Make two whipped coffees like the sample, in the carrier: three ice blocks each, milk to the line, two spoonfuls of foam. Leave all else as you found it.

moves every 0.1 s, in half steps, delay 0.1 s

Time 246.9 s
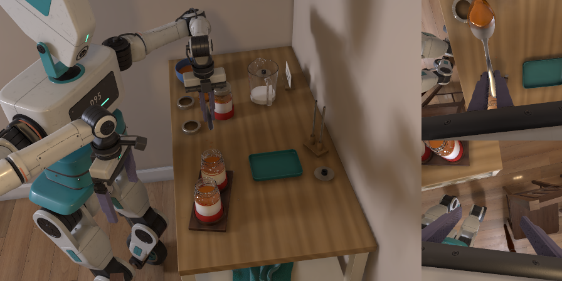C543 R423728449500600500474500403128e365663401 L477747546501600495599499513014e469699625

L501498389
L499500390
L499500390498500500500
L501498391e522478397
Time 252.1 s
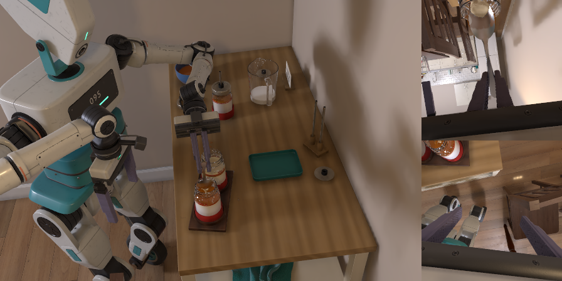C543 R423728449500600500474500403128e365662401 L476728471512528405599500513014e472723609

L500492500
L500498500
L500506500
L500502500
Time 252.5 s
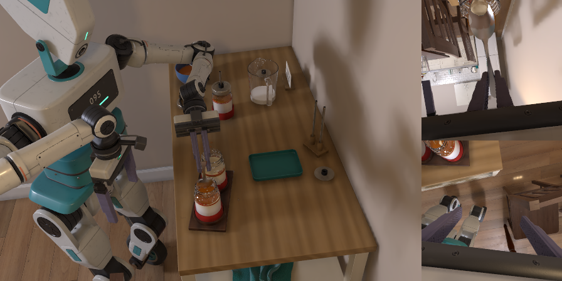C543 R423728449500600500474500403128e365662401 L476728471512528405599500513014e472722609

L500494500
L500498500
L500506500
L500502500
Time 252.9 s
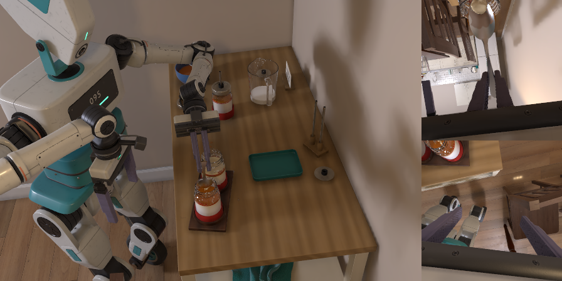C543 R423728449500600500474500403128e365662401 L476728471512528405599500513014e472722609

L500494500
L500498500
L500506500
L500502500
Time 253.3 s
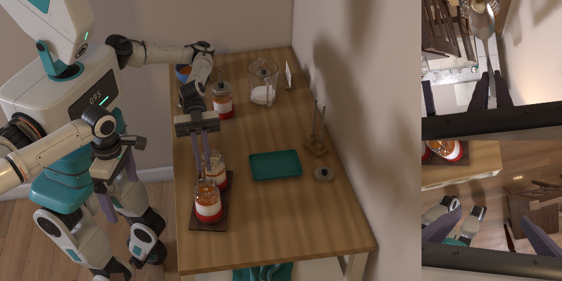C543 R423728449500600500474500403128e365662401 L476728471512528405599500513014e472723609

L500494500
L498498500
L498506500
L500506500
